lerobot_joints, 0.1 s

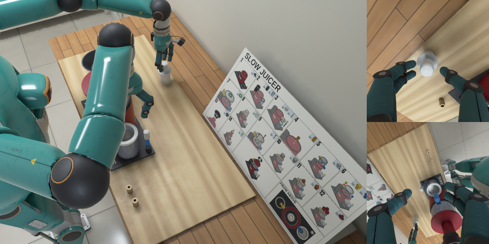R joints 104 83 -68 120 -63 98 83, 350 -241 325, -2 1 -100, -94 35 3, 65, tips 0 -42 145, 12 41 147, -12 41 147. L joints 93 29 -82 47 -86 82 -99, 611 124 111, 2 2 -100, -71 -70 -3, 48, tips 0 33 145, 12 -31 147, -12 -32 146. Torso joints 483. Base. Camera 217 -823 1007, 28 56 -78, 89 -45 0
{"right_j1.pos": 104.0, "right_j2.pos": 82.8, "right_j3.pos": -67.9, "right_j4.pos": 119.5, "right_j5.pos": -63.1, "right_j6.pos": 97.6, "right_j7.pos": 82.8, "right_grip.pos": 52, "right_thumb_x.pos": 0.0, "right_thumb_y.pos": -41.5, "right_thumb_z.pos": 145.1, "right_index_x.pos": 11.5, "right_index_y.pos": 41.0, "right_index_z.pos": 146.6, "right_middle_x.pos": -11.5, "right_middle_y.pos": 40.6, "right_middle_z.pos": 146.8, "left_j1.pos": 93.2, "left_j2.pos": 29.4, "left_j3.pos": -82.0, "left_j4.pos": 46.7, "left_j5.pos": -85.7, "left_j6.pos": 81.9, "left_j7.pos": -99.3, "left_grip.pos": 38, "left_thumb_x.pos": 0.0, "left_thumb_y.pos": 33.0, "left_thumb_z.pos": 145.1, "left_index_x.pos": 11.5, "left_index_y.pos": -31.4, "left_index_z.pos": 146.5, "left_middle_x.pos": -11.5, "left_middle_y.pos": -31.9, "left_middle_z.pos": 146.4, "t1.pos": 483.0, "forward.pos": 0.0, "left.pos": 0.0, "turn_left.pos": 0.0}

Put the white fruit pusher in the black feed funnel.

{"right_j1.pos": 104.0, "right_j2.pos": 82.9, "right_j3.pos": -67.9, "right_j4.pos": 119.6, "right_j5.pos": -63.1, "right_j6.pos": 97.6, "right_j7.pos": 82.8, "right_grip.pos": 53, "right_thumb_x.pos": 0.0, "right_thumb_y.pos": -41.8, "right_thumb_z.pos": 145.1, "right_index_x.pos": 11.5, "right_index_y.pos": 41.1, "right_index_z.pos": 146.5, "right_middle_x.pos": -11.5, "right_middle_y.pos": 40.9, "right_middle_z.pos": 146.9, "left_j1.pos": 92.4, "left_j2.pos": 29.1, "left_j3.pos": -82.2, "left_j4.pos": 46.6, "left_j5.pos": -86.1, "left_j6.pos": 81.0, "left_j7.pos": -99.2, "left_grip.pos": 31, "left_thumb_x.pos": 0.0, "left_thumb_y.pos": 29.7, "left_thumb_z.pos": 145.1, "left_index_x.pos": 11.5, "left_index_y.pos": -27.2, "left_index_z.pos": 146.5, "left_middle_x.pos": -11.5, "left_middle_y.pos": -27.7, "left_middle_z.pos": 146.4, "t1.pos": 483.0, "forward.pos": -0.1, "left.pos": 0.1, "turn_left.pos": 0.0}
